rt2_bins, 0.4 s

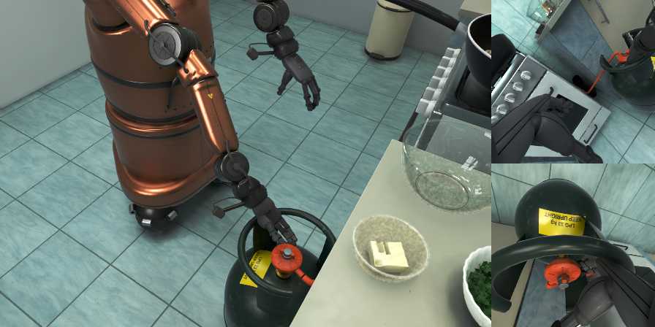R 721 -250 544, 93 -31 -18, 1 54 -84, 81, tips 13 -26 95, 17 100 99, 3 103 95, -9 106 91. L 535 30 716, 0 0 -100, -100 0 0, 81, tips 13 10 103, 18 -89 104, 3 -89 105, -11 -90 102. Camera 947 -694 1280, -44 56 -70, 77 64 3

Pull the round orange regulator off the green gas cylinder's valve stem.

0 130 131 130 128 128 128 0 129 128 127 128 132 124 129 131 127 126 128 130 128 129 128 128 128 128 0 128 128 128 128 128 128 128 128 128 128 128 128
